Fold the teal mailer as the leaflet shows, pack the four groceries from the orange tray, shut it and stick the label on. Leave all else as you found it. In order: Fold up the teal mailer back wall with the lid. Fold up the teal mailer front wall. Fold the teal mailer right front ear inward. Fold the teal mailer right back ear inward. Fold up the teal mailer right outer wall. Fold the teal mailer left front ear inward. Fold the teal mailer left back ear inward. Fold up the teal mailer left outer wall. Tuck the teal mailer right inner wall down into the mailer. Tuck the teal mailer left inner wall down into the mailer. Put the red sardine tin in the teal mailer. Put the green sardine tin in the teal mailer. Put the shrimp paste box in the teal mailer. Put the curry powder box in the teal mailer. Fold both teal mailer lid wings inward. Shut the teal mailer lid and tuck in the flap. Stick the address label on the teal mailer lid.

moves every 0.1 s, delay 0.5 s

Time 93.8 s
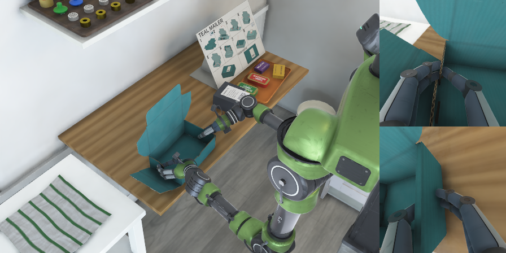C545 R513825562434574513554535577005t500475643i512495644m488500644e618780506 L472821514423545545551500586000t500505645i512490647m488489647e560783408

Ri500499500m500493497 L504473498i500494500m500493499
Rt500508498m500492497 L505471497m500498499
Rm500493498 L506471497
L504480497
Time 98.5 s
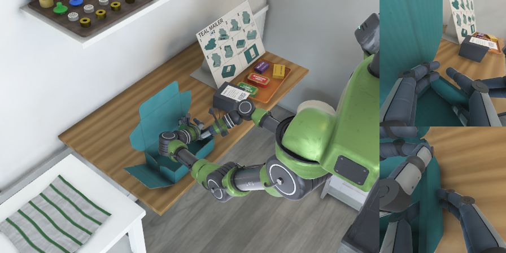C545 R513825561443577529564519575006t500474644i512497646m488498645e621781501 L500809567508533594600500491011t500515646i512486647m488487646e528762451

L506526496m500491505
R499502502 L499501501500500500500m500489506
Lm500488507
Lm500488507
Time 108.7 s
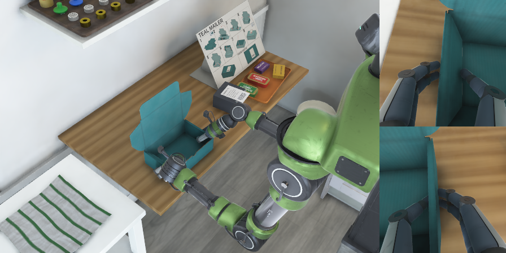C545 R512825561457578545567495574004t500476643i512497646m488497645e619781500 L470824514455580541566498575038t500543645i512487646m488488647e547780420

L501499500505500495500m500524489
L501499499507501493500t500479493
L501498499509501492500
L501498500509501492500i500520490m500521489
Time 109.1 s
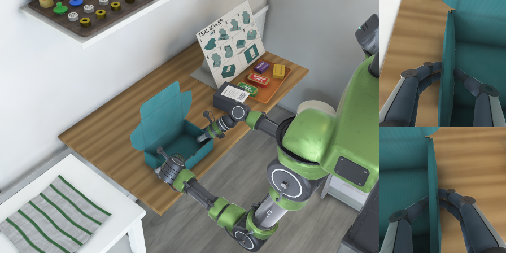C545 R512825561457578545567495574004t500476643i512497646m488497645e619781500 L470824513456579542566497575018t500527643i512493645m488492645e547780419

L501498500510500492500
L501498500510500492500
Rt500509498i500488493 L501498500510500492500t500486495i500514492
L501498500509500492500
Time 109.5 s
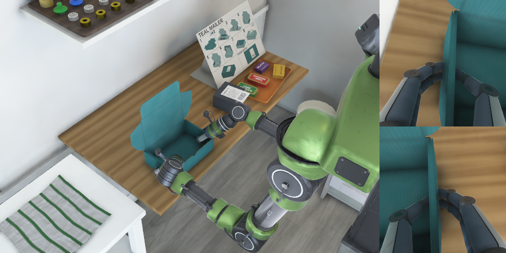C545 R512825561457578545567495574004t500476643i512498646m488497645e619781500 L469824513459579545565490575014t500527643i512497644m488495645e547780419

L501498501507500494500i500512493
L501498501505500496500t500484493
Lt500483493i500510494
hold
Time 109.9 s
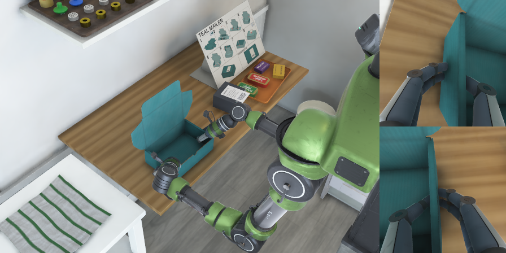C545 R512825562457578545567495574004t500476643i512498646m488497645e619781500 L469824512466577554564477574004t500522642i512502643m488499644e546780418

hold
R501502498t500505499i500492496m500493496 L502499502t500485494i500507496m500514493
R501500498t500501500i500499500m500499500 L502500502t500489496i500504498m500510495
R500499498t500499500i500501500m500501500 Lt500493497i500502499m500508496
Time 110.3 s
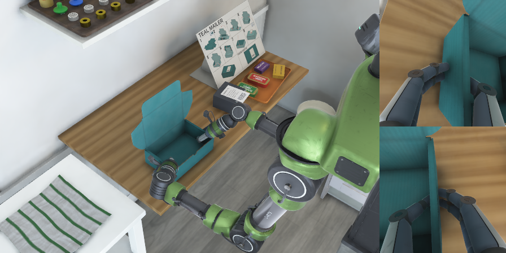C545 R512825562457578545567495574004t500476643i512498646m488497645e619781500 L469824512471575559562467571005t500524643i512504642m488498644e545780418

R500497498t500497500i500502500m500502500 L502499501t500495499i500501500m500507498
R500492498t500496500i500503499m500503499 Lt500497499i500499500m500505498
R501484498t500493500i500508499m500508499 Lt500498499m500507497
R502474498t500488501i500520499m500520499 Lt500494499i500503500m500510497
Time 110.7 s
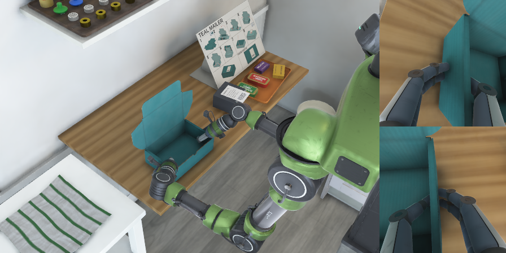C545 R512824562457578545567495574004t500476643i512498646m488498645e619781500 L469824512472575560562467571006t500524643i512504642m488498644e545780418

R503465497t500491501i500528498m500529499 Lt500494499i500505499m500508498
R505460497t500495502i500520501m500522501 Lm500506499
R505460496t500501501i500510501m500511501 Lt500494499i500504499m500504500
R504472497t500504500 Lt500496499i500502500m500502500
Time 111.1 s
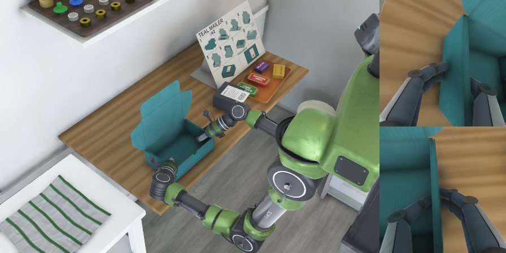C545 R512823561457579544567494574012t500473644i512503647m488502646e619781500 L469824512472575560562466571007t500525644i512502643m488499644e545780418

R503485498t500506500 Lt500495498m500503499
Rt500507500 Lt500493498i500503499m500504499
Lt500492498i500504498
hold
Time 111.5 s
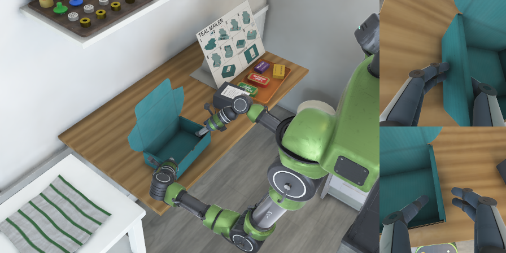C545 R513812560457579544567494574046t500463645i512526646m488527646e619781500 L469824512472575560561466571007t500526644i512504644m488501644e545780418

Lt500491498i500505498m500505499
hold
hold
L502499499
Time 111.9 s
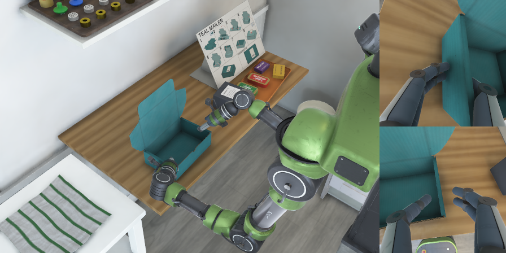C545 R514806560457579544567494574040t500470645i512527647m488528646e619781500 L469824512472575560561466571007t500527645i512504644m488501645e545780418

hold
hold
L501499499
Li500505496m500503498
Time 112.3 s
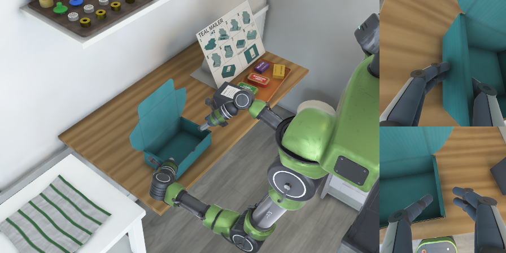C545 R514806560457579544567494574038t500472645i512527647m488527646e619781500 L469824512472575560561466571006t500527645i512505644m488502645e545780418

hold
hold
R485497490501489507500t500508500i500492500m500493500 L501499500498499502500
R470496480502477513500t500511500i500488500m500489500 L502498500496497504500
R458495473502469518500t500512500i500488500m500489500 L502498501494496505500
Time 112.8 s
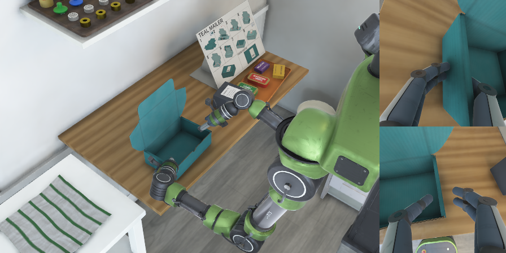C545 R514807560457579544567494574038t500472645i512527647m488527646e619781500 L469824512472575560561466571006t500527645i512505644m488502645e545780418

R455494472502466520500t500501500i500498500m500499500 L502499500494495505500
R453494472502466520500t500505498i500496498m500497499 L502499500494495505500
R453494472502465520500t500501500i500499500m500499500 L502499500494495505500i500507497m500504500
R453495471502465520500t500505499i500496499m500497500 Lt500493498i500506497m500503500
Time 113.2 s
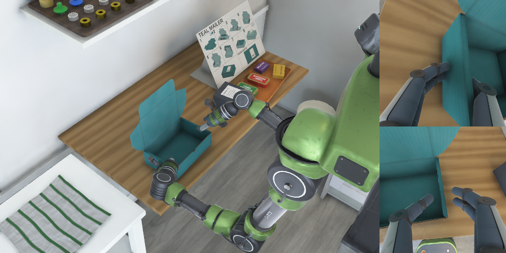C545 R511806558452577542562496578032t500475645i512524647m488525646e619781500 L469824512471575559561467572006t500526645i512505643m488501645e545780418

R452495471502465520500t500507498i500494499m500495499 L501499500498498502500t500495499i500505498m500502500
R451495470502466520500t500501501i500499501m500498501
R450496469502469519500t500500501i500500501m500499500
R448502462501477514500t500497502i500502501m500500501
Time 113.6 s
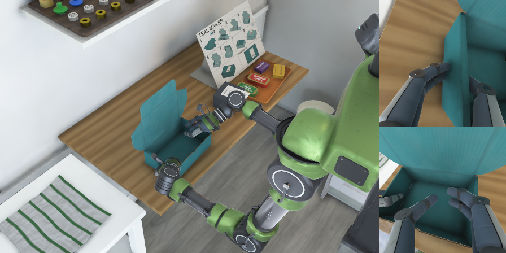C545 R495805548424562519527504596017t500483645i512516646m488518646e614779504 L469824512463577552559476577006t500526645i512504644m488501645e548781417

R447509455501487508500m500499500
R461510462
R480507477
hold
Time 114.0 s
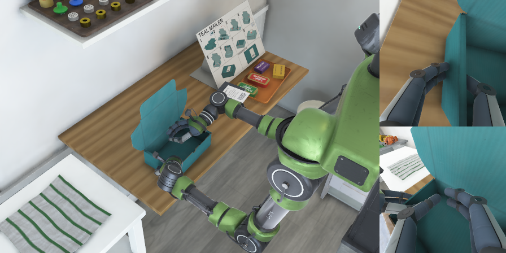C545 R477803538411543486486503599009t500487644i512513646m488515646e599772514 L469824512460578548558480579006t500526645i512504644m488501646e549781417

hold
hold
hold
hold
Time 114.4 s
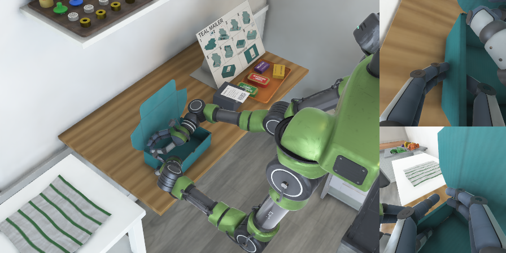C545 R461805525410534472470500595011t500485646i512514647m488514646e580760519 L469824512460578548557480579006t500526645i512504644m488501646e549781417

R500502499501505497500
R501504498501510495500
R502507498501509495500
R502508499
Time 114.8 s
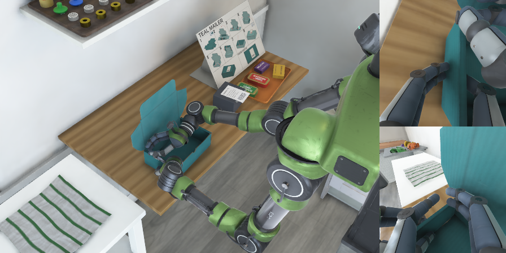C545 R460806523410534472470500596011t500485646i512514647m488514646e578758518 L469824512460578548558480579006t500526645i512504644m488501646e549781417

R501510499
R501514500
R502518499m500501501
R503522499 Lt500493498i500506496m500503499
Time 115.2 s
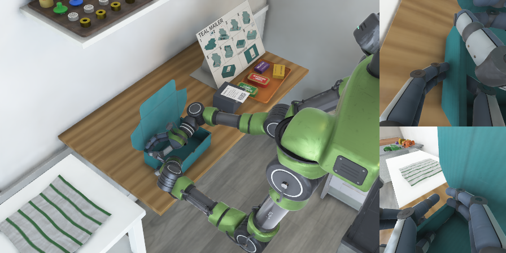C545 R460807524410538478477500597011t500485646i512514647m488514646e580761517 L469824512460578548558480579006t500526645i512504644m488501646e549781417

R504525498m500505503 Lt500492498i500507496m500504499
R504527497m500507504 Lt500492498i500509495m500506498
R504527496m500508505 Lm500506497
R505525496m500509506 Lt500492498i500510494
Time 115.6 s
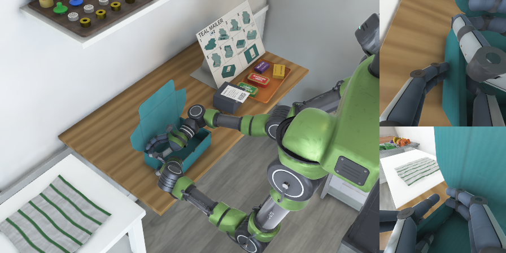C545 R459809524409538481479499598010t500485646i512514647m488511645e581761516 L469824512460578548558480579006t500526645i512504645m488501646e549781417

R505514496m500511506
R505503496m500512507
R504492496m500514507
R503483497499500497500m500514507
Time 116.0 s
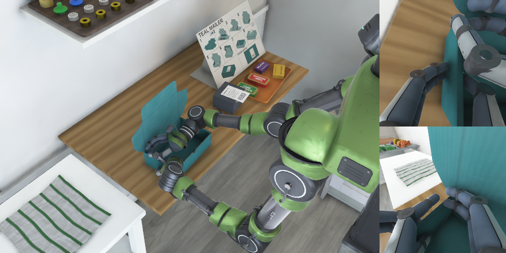C545 R459809524408535481479498598008t500485646i512514647m488508642e579759517 L470824512460578548558481579006t500525645i512503645m488500647e548781417

R502483498m500512505
Rm500501500 Lt500496499i500505497m500503499
R504494498m500494497
Rm500492496
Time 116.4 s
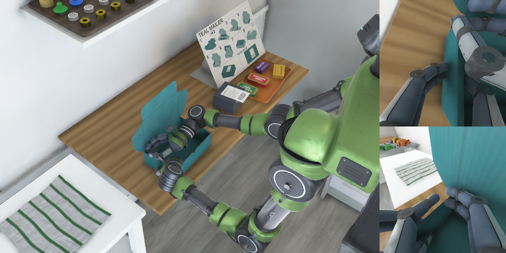C545 R460809524409538481479499598009t500485646i512514647m488510645e580760516 L469824512460578548558480579006t500525645i512504644m488501647e548781417

Lt500495499
hold
R500499500
R504498503t500496500i500504500m500503500 L501499500t500496499i500504498m500502499
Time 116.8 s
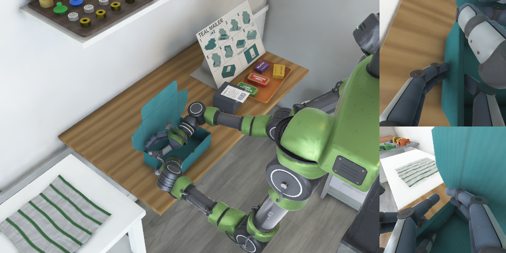C545 R460805524410539481480500598015t500485646i512514647m488521650e583763514 L469824512460578548558480579006t500525645i512504644m488501647e549781417

R522494519t500487500i500512500m500512500 L501497500t500499500i500501500m500501500
R542490537499502499500t500486500i500514500m500513500 L502496500t500501500i500499500m500499500
R555489544496510494500 L502495500t500502500i500498500m500498500
R557490539493519489500 L502494500t500503500i500497500m500496500
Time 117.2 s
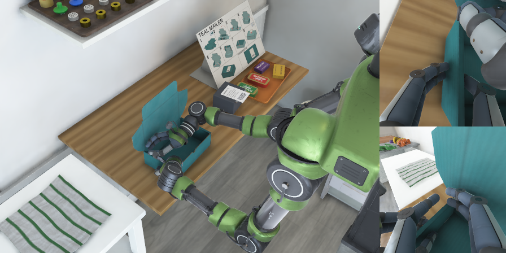C545 R460805523410539481479500598012t500485646i512514647m488515647e583763514 L469824512460578548558480579006t500526645i512504644m488501647e549781417

R553492528490527484500i500502500 L502489499t500504500i500495500m500495500
R548493521488531482500 L501484498t500512500i500479501m500480500
R544494516487533481500 L500475497i500474502m500476500
R543495516487534480500 L501469495t500506500i500477502m500479500
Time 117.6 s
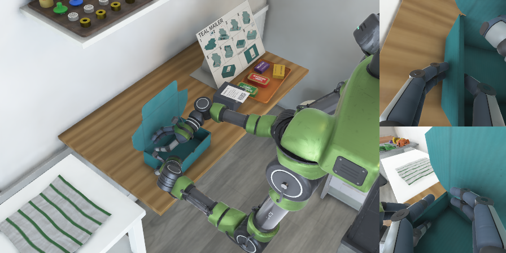C545 R468803531410540482481501598033t500474646i512525647m488525647e587766515 L469823512460578548558480579009t500527645i512503645m488500647e549781417

R542495517487534480500 L501464494t500499500i500485501
R540495516488532481500 L503464492t500495500
R528496511491523487500 L502474494t500494500
R515498505 L502486496t500493500
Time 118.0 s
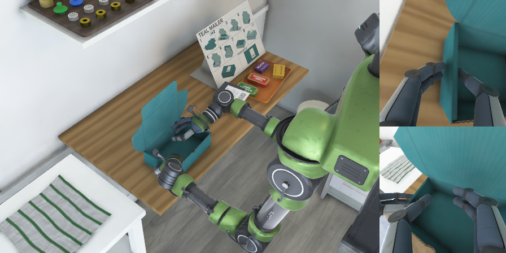C545 R486801542417556503512513598040t500471646i512528647m488528647e604775510 L469820512460578548558480579027t500534645i512492645m488489647e549781417

R506500501498505498500
hold
hold
L501499500
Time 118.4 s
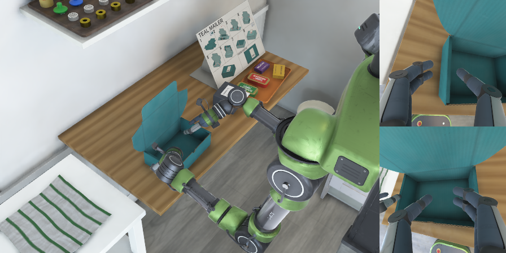C545 R500800548437575522552519584040t500471646i512528647m488528647e614779504 L470808510460578548558480579045t500535645i512473647m488473647e549781416

R511500509499504499500t500492500i500508500m500508500 L501498496500501501500
R528501527496511497500t500484500i500516500m500517500 L500497490499501502500
R545502543494518495500t500477500i500524500m500524500 L499496484498501502500
R555503551492522494500t500473500i500527500m500527500 L499496481498501502500
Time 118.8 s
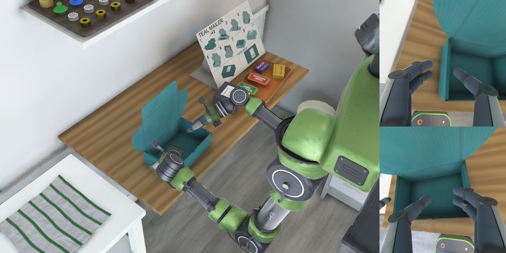C545 R502800549442577524558519579040t500471646i512528647m488528647e615780502 L470806510460578548557480579040t500530646i512472647m488473647e549781416

R559504553492523493500t500478499i500523499m500523499 L499497480497502502500
R560505553492524493500t500486499 L499498479497502503500
R559505552492524494500 L499499479
R560505551492525494500 L499499479498501502500
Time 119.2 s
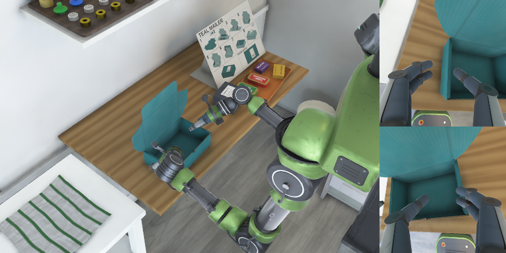C545 R507800554445579526564520574059t500461646i512537647m488538647e616780502 L470806508460578548558481579040t500529646i512472647m488473647e550781416

R560504550492525494500i500501500m500501500 L499498479497501502500
R561504550493525494500 L500498479497501502500
R561503550493525495500 L500498479497501502500
R562503550493525495500 L500498479497501502500
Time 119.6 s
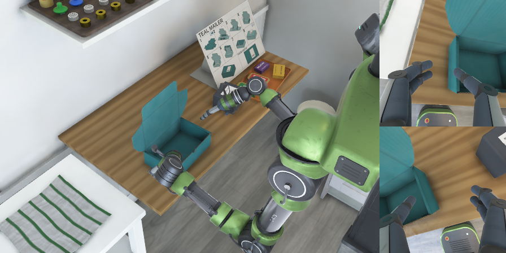C545 R527802573459586531583521552109t500436645i512563647m488563647e621781503 L469805501458578547560485578040t500529646i512472647m488473647e551782414

R563503549494525495500 L500497479497501503500
R563504548494525495500 L500498479
R564505547494525495500 L500498478497501502500
R564506546494526495500 L500497478497501502500
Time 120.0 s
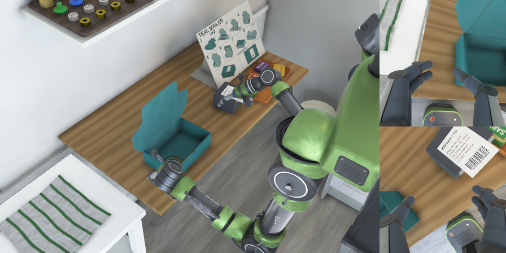C545 R548804590474591532595519524112t500435645i512564646m488565646e624781506 L469805494457578545562489578040t500529646i512472647m488473647e553782411

R564507546494526495500 L501497478497501502500
R564509545494525495500 L501497479497501502500
R565511544494525494500 L501498479497501502500
R566512543494525494500 L501498479
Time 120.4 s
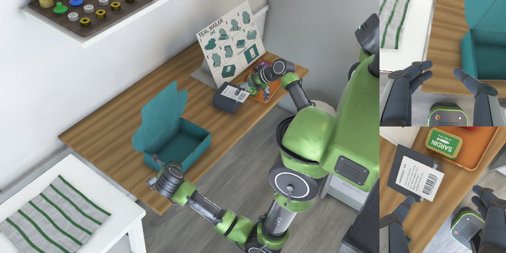C545 R569805607488595530599514494112t500435645i512564646m488565646e625780512 L468804487456579543563493577040t500529646i512472647m488473647e555782409

R554510534496520495500 L501499482498500501500
R534506521498512497500
hold
hold
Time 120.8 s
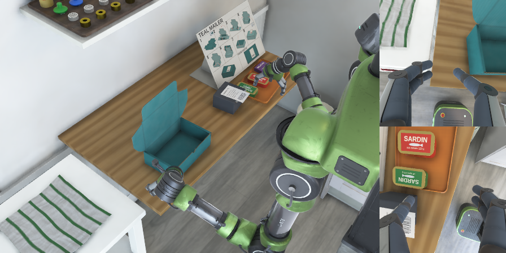C545 R591808623502597524593507464112t500435645i512564646m488565646e626777521 L468803480454579541564497577040t500529646i512472647m488473647e558783408

L500500498
hold
hold
hold
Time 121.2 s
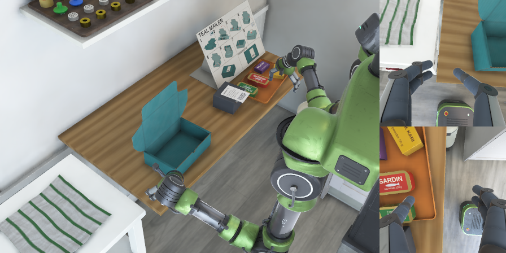C545 R608812634511598517583501445112t500435645i512564646m488565646e629773530 L469803475453579539564500577040t500529646i512472647m488473647e560783407

hold
R499499499
L500500498
hold
hold
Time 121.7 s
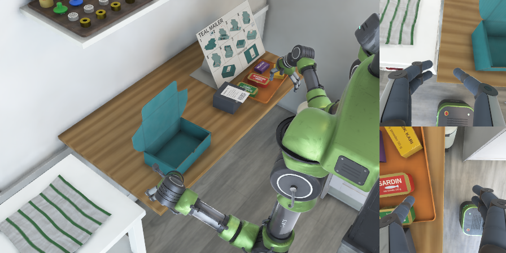C545 R609812634511598518583500444112t500435645i512564646m488565646e629773530 L469803475453579539564500577040t500529646i512472647m488473647e560783407

hold
B501500500
B508496503
B520489509
B533483514
B541479517
